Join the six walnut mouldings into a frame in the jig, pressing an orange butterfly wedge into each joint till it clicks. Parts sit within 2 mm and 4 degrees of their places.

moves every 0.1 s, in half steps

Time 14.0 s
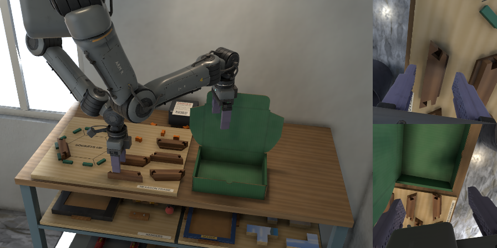C534 R535700556500600500522500403094e471649493 L448748550500600500515500599054e384648592

L529518493
L531534494
L519544496
L510534500
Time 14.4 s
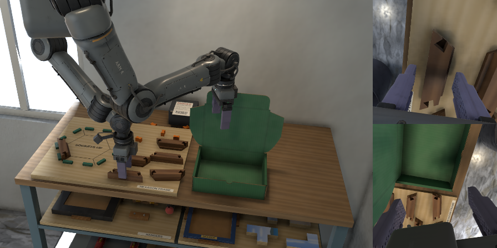C534 R535700556500600500522500403094e471649493 L454755549500600500515500599054e390651587

L503518499500500500460
L499508502500500500460
L500502500500500500460
L500500500
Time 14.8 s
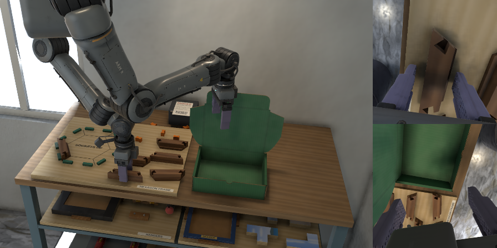C534 R535700556500600500522500403094e471649493 L454758549500600500515500599054e391651586

hold
L500500500500500500460
L500500500500500500471
hold
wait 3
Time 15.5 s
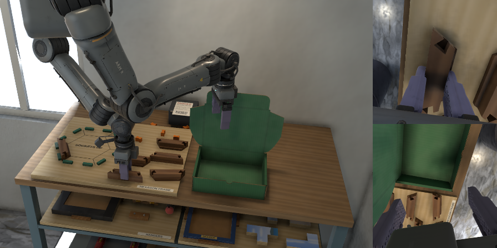C534 R535700556500600500522500403094e471649493 L454758549500600500515500599028e391651586

L500490500
L498476499
L492458504
L482448512
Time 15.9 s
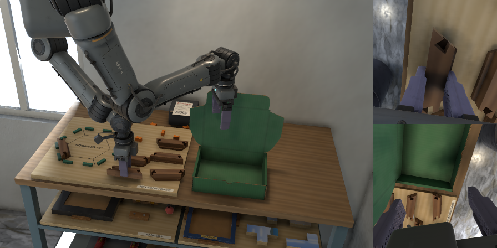C534 R536700556500600500522500403094e471649493 L454754549500600500515500599028e388650588

L453460529
L429480543
L412494553
L408500555
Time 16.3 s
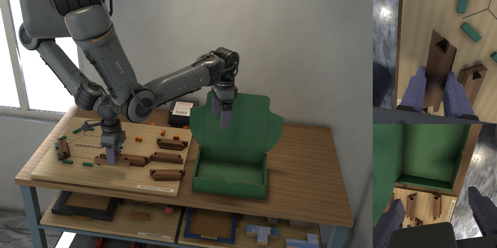C534 R535700556500600500522500403094e471649493 L439746558500600500515500599028e375643597

L408500555
L408500555
L411502555
L420502549
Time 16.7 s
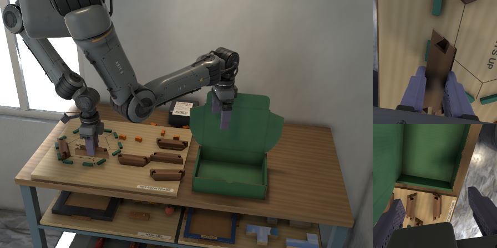C534 R535700556500600500522500403094e471649493 L419747570500600500515500599028e362632604

L442508535
L465514522
L484512509
L495508504
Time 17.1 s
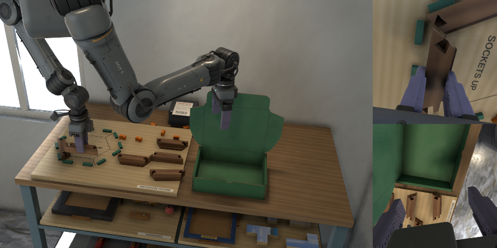C534 R535700556500600500522500403094e471649493 L410749575500600500515500599028e358627607

hold
hold
hold
L501510496
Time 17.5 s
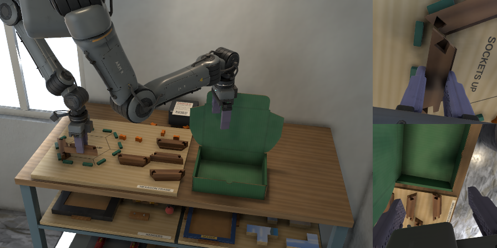C534 R535700556500600500522500403094e471649493 L410750576500600500515500599028e358627607

L498520492
L494526488500498500500
L491528489
L489526492
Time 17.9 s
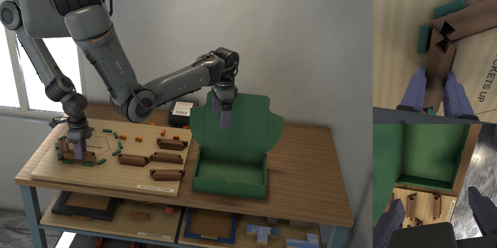C534 R535700556500600500522500403094e471649493 L408756573500600500514500599028e360630604

L492518494
L493510495
L495506497500500500512
L497502498
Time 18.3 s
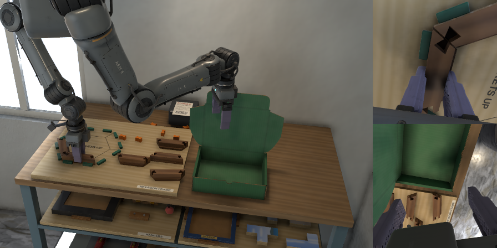C534 R536700556500600500522500403094e471649493 L407758573500600500514500599028e361631603

hold
hold
hold
hold
hold
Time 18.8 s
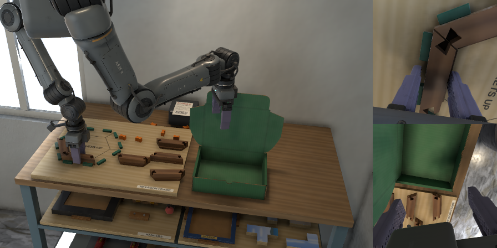C534 R535700556500600500522500403094e471649493 L407758572500600500514500599040e361631603

hold
L500488500
L503476499500500500514
L516462501
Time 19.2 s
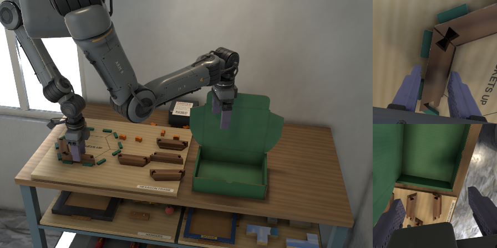C534 R535700556500600500522500403094e471649493 L407755572500600500514500599040e360630604

L538452502
L565466501
L587486502
L598496502
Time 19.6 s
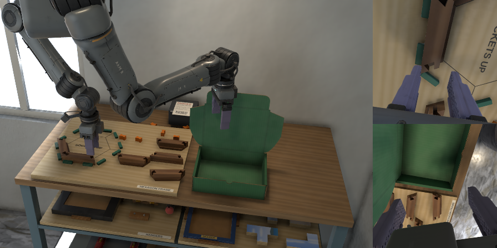C534 R535700556500600500522500403094e471649493 L420748573500600500514500599040e362632604

L598500502
L598500502
L597500501
L581500503
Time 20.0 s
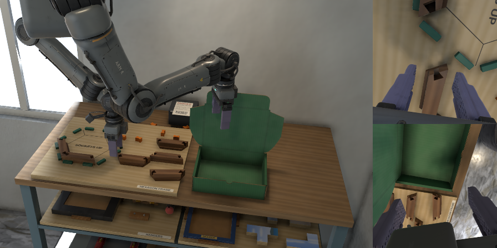C534 R536700556500600500522500403094e471649493 L444748573500600500514500599054e373641600

L564500503
L539500500
L517500500
hold
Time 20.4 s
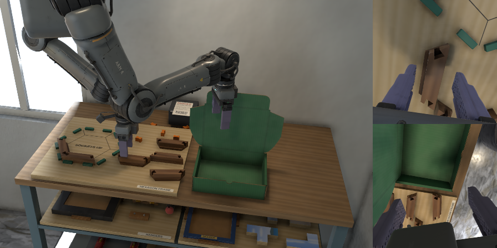C534 R535700556500600500522500403094e471649493 L452748574500600500514500599054e379645598

hold
hold
L516508499
L529520496
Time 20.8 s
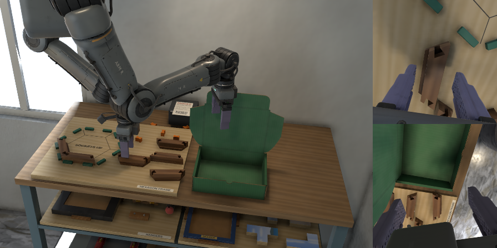C534 R535700556500600500522500403094e471649493 L454749573500600500514500599054e380646598

L531534494
L519542496
L508532498
L502518501500500500460
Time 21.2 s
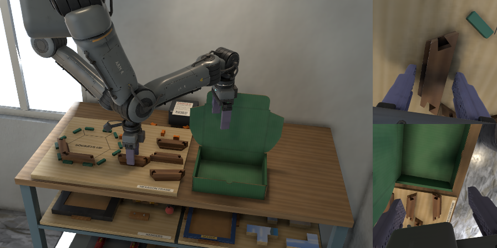C534 R536700556500600500522500403094e471649493 L458757573500600500514500599054e387649595

L499510502500500500460
L500504500500500500460
hold
hold
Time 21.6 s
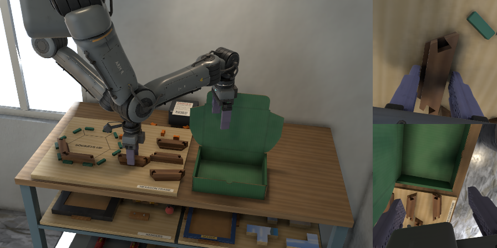C534 R536700556500600500522500403094e471649493 L457758573500600500514500599043e388650595

L500500500500500500460
L500500500500500500471
hold
hold
L500490500
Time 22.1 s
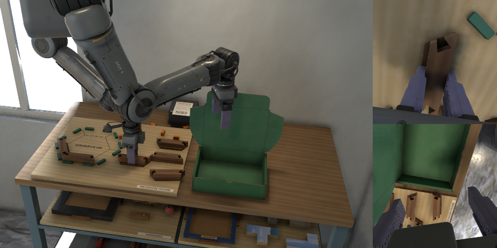C534 R535700556500600500522500403094e471649493 L457757573499600500514500599028e388650595

L499476502
L494458505500496500500
L483448510500490500500
L462460523500480500500
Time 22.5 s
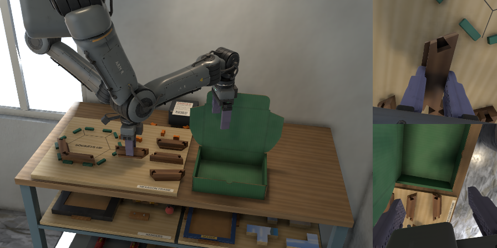C534 R536700556500600500522500403094e471649493 L455748575500600500509500600028e382647596

L440480537500470500500
L428494545500466500500
L425500548500466500500
L424502550501466498500
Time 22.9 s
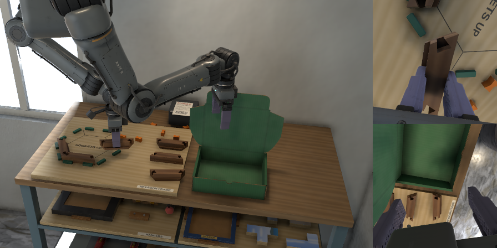C534 R535700556500600500522500403094e471649493 L439747585500600500483500599028e368639592

L425500548501466498500
L423500548500464500500
L424500550500464500500
L424500550502466501500
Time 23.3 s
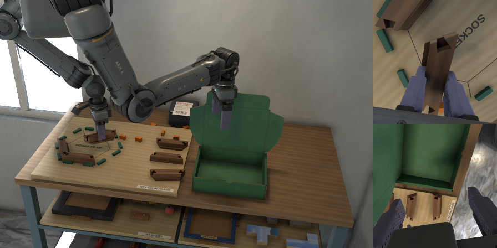C534 R535700556500600500522500403094e471649493 L424747594500600500460500592028e358630584

L424500550502466501500
L424500550500466500500
L425500548500466500500
L426500546500466500500
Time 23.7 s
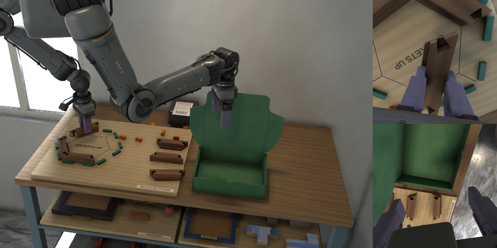C534 R535700556500600500522500403094e471649493 L405747606500600500435500576028e354624578

L433502541500468500500
L451508532500474500500
L472512519500480500500
L489512509
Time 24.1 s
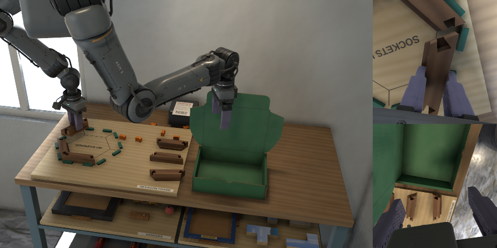C534 R535700556500600500522500403094e471649493 L396748612500600500422500563028e354623576

L496508502500498500500
L500504500
hold
hold
hold
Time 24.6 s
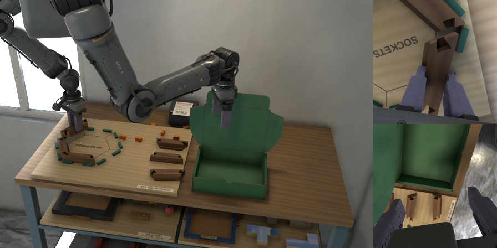C534 R535700556500600500522500403094e471649493 L396749612500600500422500562028e354624576

L497510501
L492520502500498500500
L487526501
L483526500
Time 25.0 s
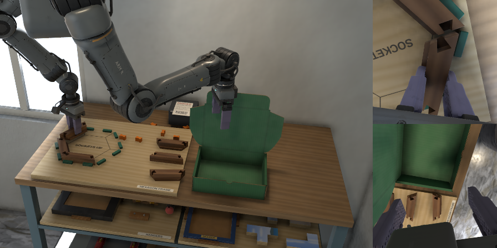C534 R536700556500600500522500403094e471649493 L394754612500600500421500562028e355626577

L486524500
L491518499
L492510497
L492506497500500500512
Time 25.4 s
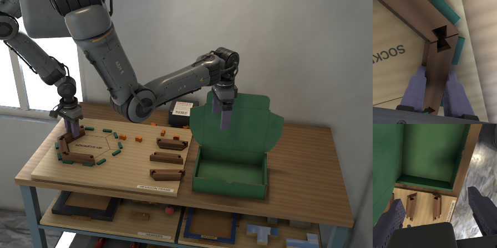C534 R536700556500600500522500403094e471649493 L392757612500600500421500562028e357627578

hold
L497502501
hold
hold
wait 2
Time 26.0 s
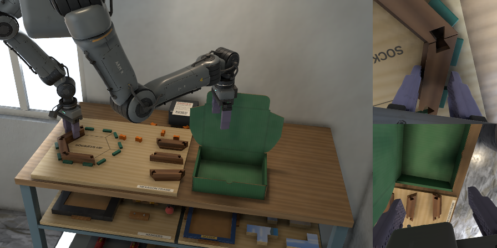C534 R535700556500600500522500403094e471649493 L391758612500600500421500562040e357627578

L500488500
L503474499500502500514
L518460498500510500500
L541454494500518500500
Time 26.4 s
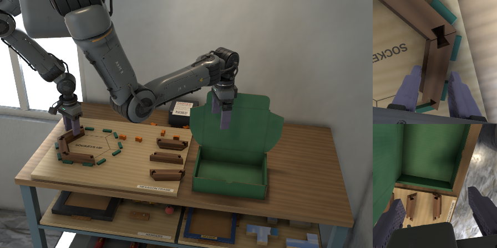C534 R535700556500600500522500403094e471649493 L392754612500600500422500563040e354624577

L571468493500524500500
L593488492500528500500
L607496489500530500500
L606498488500532500500
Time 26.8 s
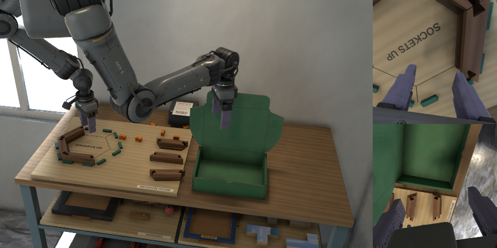C534 R536700556500600500522500403094e471649493 L412748610500600500438500579054e357628581

L606500488500532500500
L607502489500530500500
L607500489500530500500
L606500488500532500500
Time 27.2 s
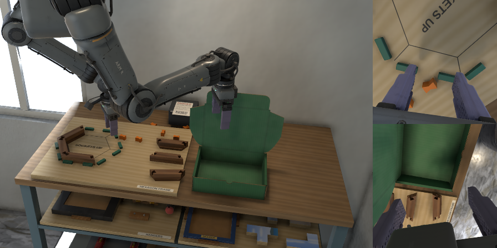C534 R535700556500600500522500403094e471649493 L433748608500600500456500590054e367638589

L607500489500532500500
L608500488500530500500
L607500487500530500500
L606500488500532500500
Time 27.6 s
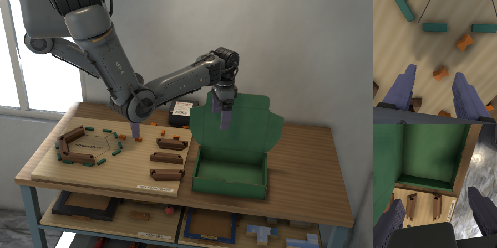C534 R536700556500600500522500403094e471649493 L459748605500600501482499598054e382647597

L607498489498532499500
L603498489497530501500
L588500488499528502500
L572500491500526500500
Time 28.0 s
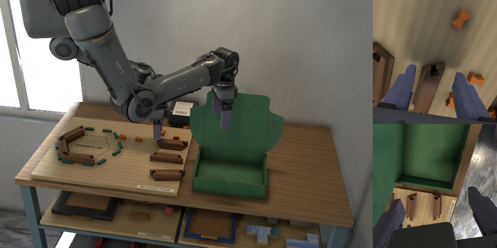C534 R536700556500600500522500403094e471649493 L482748602500600500506500600054e401653600

L541500497500518500500
L516500499
hold
hold
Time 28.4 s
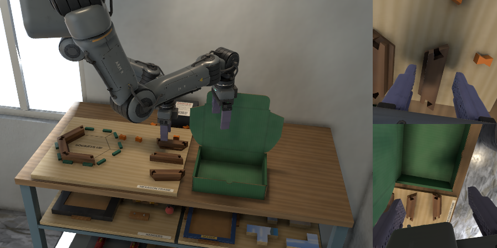C534 R535700556500600500522500403094e471649493 L487748602499600500514500599054e407654601

hold
L516508499501502498500
L531518494
L532534496
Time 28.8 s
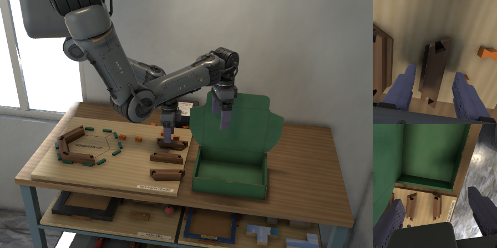C534 R536700556500600500522500403094e471649493 L491751601500600500515500599054e411654602

L522544496
L508534498
L503518499500500500460
L499508502500500500460
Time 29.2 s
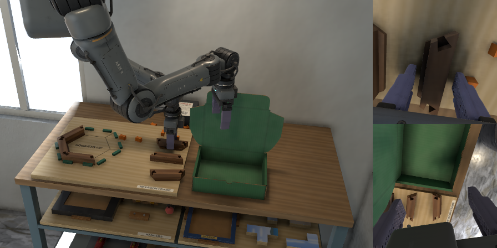C534 R535700556500600500522500403094e471649493 L493757601500600500514500599054e417655603

L500502500500500500460
hold
L500500500500500500460
L500500500500500500471
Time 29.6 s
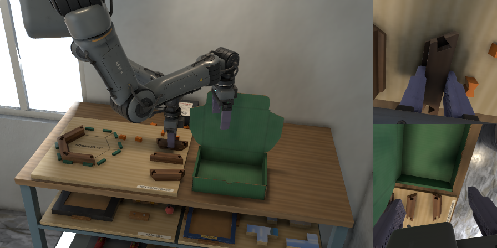C534 R535700556500600500522500403094e471649493 L493758601500600500514500599028e417655603

hold
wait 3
L499490502
L497476501
L492458502
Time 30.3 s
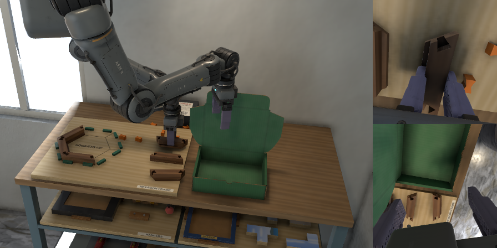C534 R536700556500600500522500403094e471649493 L493755601500600500514500599028e416655603

L482448505
L454460510
L428480516
L411494519
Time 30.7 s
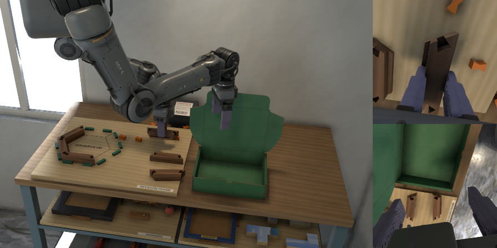C534 R535700556500600500522500403094e471649493 L481746604500600500514500599028e403653602

L406498520
L406500520e424472515
L406502520
L408502521
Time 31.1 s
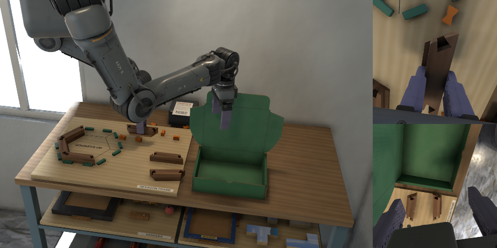C534 R536700556500600500522500403094e471649493 L460746608500600500514500599028e386647605

L406500520
L406500520
L405500521
L406500520
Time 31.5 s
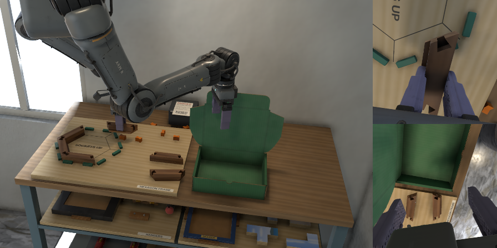C534 R535700556500600500522500403094e471649493 L439746613500600500514500599028e370638607

L406500520
L410500518
L419502519
L440508512
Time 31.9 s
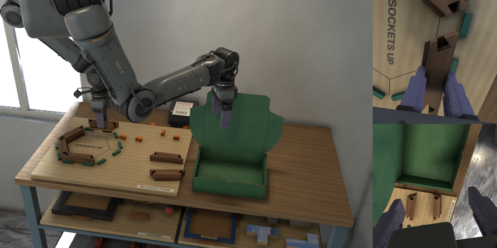C534 R535700556500600500522500403094e471649493 L420747616500600500514500599028e360628609

L463514508
L485512504
L496508499
L501504498
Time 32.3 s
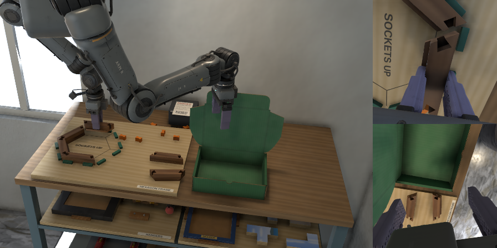C534 R535700556500600500522500403094e471649493 L417749617500600500514500599028e358627610

hold
hold
L497510505
L495520511
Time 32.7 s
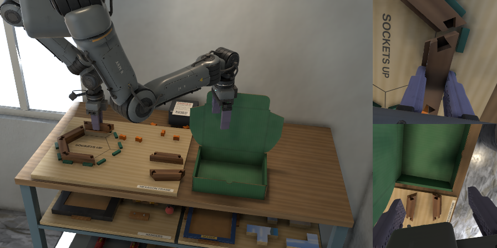C534 R535700556500600500522500403094e471649493 L416751618500600500514500599028e359627610

L493526514
L493528514
L493524510
L494518508
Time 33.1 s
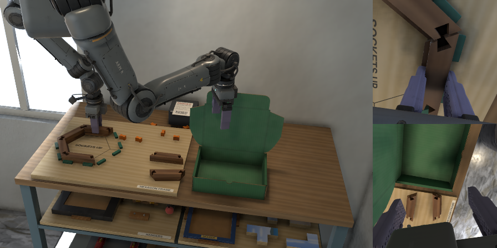C534 R535700556500600500522500403094e471649493 L415756620500600500514500599028e362630610

L495510507
L495504507500502500512
hold
L501500503500500500500
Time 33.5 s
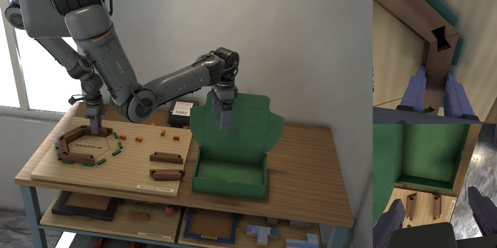C534 R536700556500600500522500403094e471649493 L414757621500600500515500599028e362630611

hold
hold
hold
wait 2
L498488499
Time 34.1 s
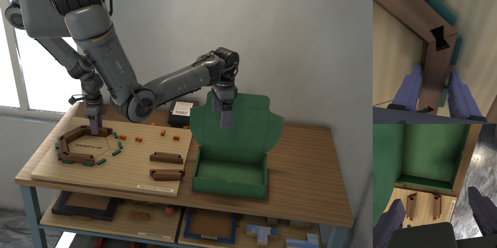C534 R535700556500600500522500403094e471649493 L414757622500600500515500599040e362630611

L502476497500500500514
L516462491
L534454480
L557468464
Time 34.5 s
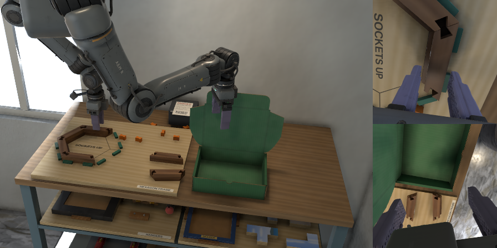C534 R535700556500600500522500403094e471649493 L417751620500600500515500599040e360627611

L577488452
L589496445
R500500500 L589498445
L589500445
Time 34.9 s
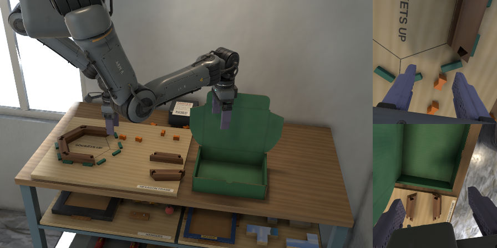C534 R535700556500600500522500403094e471649493 L436748608500600500515500599054e367636607

L589500445
L588500447
L586500446
L588500444500498500500
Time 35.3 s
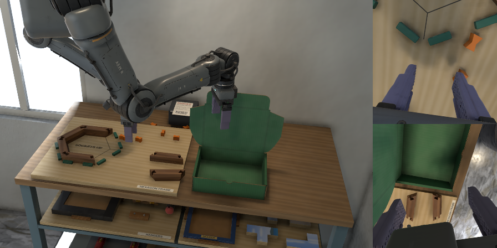C534 R535700556500600500522500403094e471649493 L456748596500600500515500599054e380645603

L589500445
L588500447
L585500447
L574500454
